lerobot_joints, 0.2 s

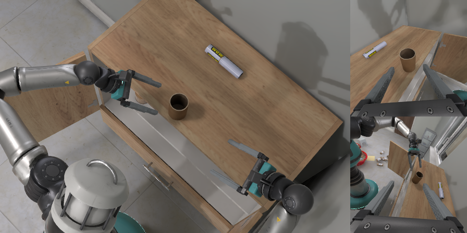R joints 74 25 -23 80 -71 108 -57, 418 -44 1043, -17 82 -54, 90 36 26, 80. L joints 60 98 -61 124 -63 33 -29, 407 244 898, 62 -57 -54, -68 -74 0, 80. Torso joints 73. Camera 86 -171 2166, 25 25 -94, 80 -59 6
{"right_j1.pos": 74.2, "right_j2.pos": 24.6, "right_j3.pos": -22.7, "right_j4.pos": 79.7, "right_j5.pos": -71.0, "right_j6.pos": 107.5, "right_j7.pos": -56.8, "right_grip.pos": 100, "left_j1.pos": 60.2, "left_j2.pos": 97.7, "left_j3.pos": -61.3, "left_j4.pos": 124.1, "left_j5.pos": -63.3, "left_j6.pos": 33.2, "left_j7.pos": -29.0, "left_grip.pos": 100, "t1.pos": 72.8}

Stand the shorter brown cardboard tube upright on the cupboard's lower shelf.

{"right_j1.pos": 74.2, "right_j2.pos": 24.6, "right_j3.pos": -22.6, "right_j4.pos": 79.7, "right_j5.pos": -70.9, "right_j6.pos": 107.6, "right_j7.pos": -56.8, "right_grip.pos": 100, "left_j1.pos": 60.5, "left_j2.pos": 96.7, "left_j3.pos": -60.8, "left_j4.pos": 123.2, "left_j5.pos": -63.0, "left_j6.pos": 34.2, "left_j7.pos": -29.1, "left_grip.pos": 100, "t1.pos": 72.8}
